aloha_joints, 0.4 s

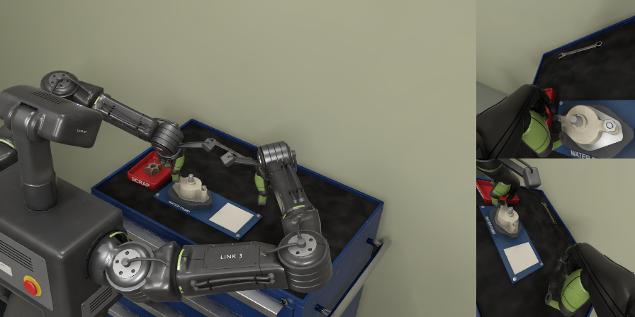R joints 120 62 -110 110 95 -57 18, 488 -233 1102, -1 0 -100, 86 51 -1, 10, tips 17 29 107, 18 64 108, 6 44 74, -10 40 66, -21 39 60. L joints 103 15 -104 98 67 -93 116, 513 45 1020, 1 -1 -100, -84 -54 0, 7, tips 17 -31 106, 18 -63 108, 6 -43 74, -10 -40 66, -22 -40 59. Torso joints 450. Base. Camera -595 -804 2111, 69 41 -59, 55 -84 6
[1.795, 0.266, -1.813, 1.712, 1.168, -1.630, 2.021, 0.07, 0.017, -0.031, 0.106, 0.018, -0.063, 0.108, 0.006, -0.043, 0.074, -0.010, -0.040, 0.066, -0.022, -0.040, 0.059, 2.101, 1.090, -1.924, 1.919, 1.651, -0.991, 0.313, 0.10, 0.017, 0.029, 0.107, 0.018, 0.064, 0.108, 0.006, 0.044, 0.074, -0.010, 0.040, 0.066, -0.021, 0.039, 0.060, 0.450, 0.000, 0.000, 0.000]

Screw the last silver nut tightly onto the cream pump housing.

[1.790, 0.106, -1.831, 1.463, 1.377, -1.843, 2.377, 0.01, 0.018, -0.036, 0.105, 0.018, -0.058, 0.106, 0.006, -0.043, 0.072, -0.010, -0.041, 0.064, -0.021, -0.039, 0.059, 2.103, 1.086, -1.924, 1.921, 1.650, -0.992, 0.318, 0.10, 0.017, 0.029, 0.107, 0.018, 0.064, 0.108, 0.006, 0.044, 0.074, -0.010, 0.040, 0.066, -0.021, 0.040, 0.059, 0.449, 0.000, 0.000, 0.000]
